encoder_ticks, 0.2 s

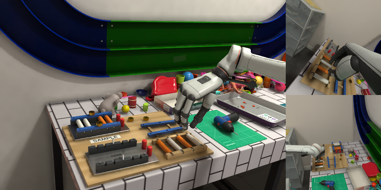R joints 19 4 90 12 109 -136, 542 17 102, 11 15 -98, 19 97 17, 20, tips 22 46 176, 34 88 178, 9 87 178, -14 57 94, -31 56 85. Torso joints 135. Camera -23 685 539, 73 -58 -37, -60 -80 7
2266,2091,3073,2184,3288,500,20,22,46,176,34,88,178,9,87,178,-14,57,94,-31,56,85,135

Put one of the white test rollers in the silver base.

2308,2095,3101,2168,3301,436,20,22,45,177,33,87,177,9,88,178,-14,57,94,-31,56,84,135
